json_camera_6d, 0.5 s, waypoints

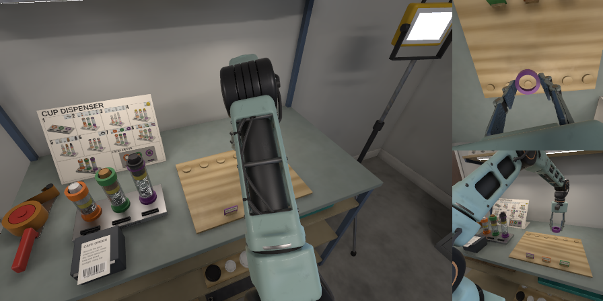R 63 -34 891, 1 76 65, -86 34 -38, 57. Base. Camera 692, 0 -76 -65
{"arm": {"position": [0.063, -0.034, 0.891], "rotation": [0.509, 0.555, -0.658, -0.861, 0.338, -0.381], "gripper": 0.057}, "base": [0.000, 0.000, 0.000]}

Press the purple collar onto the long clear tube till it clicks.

{"arm": {"position": [-0.100, -0.045, 0.796], "rotation": [0.510, 0.553, -0.660, -0.860, 0.334, -0.385], "gripper": 0.044}, "base": [0.000, 0.000, 0.000]}
